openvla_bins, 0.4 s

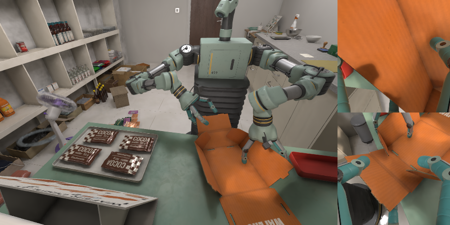R 166 27 694, 70 71 -4, -71 69 -15, 92, tips 0 -53 146, 45 26 146, -50 27 146. L 366 168 620, 22 89 40, -96 26 -6, 130, tips 0 72 147, 63 -37 147, -63 -36 147. Base. Camera 527, -3 -83 -56

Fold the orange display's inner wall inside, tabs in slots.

133 135 75 130 133 122 158 128 128 128 128 128 128 130 127 128 128 128 128 129 129 127 237 128 128 128 128 128 128 128 128 128 128 128 128
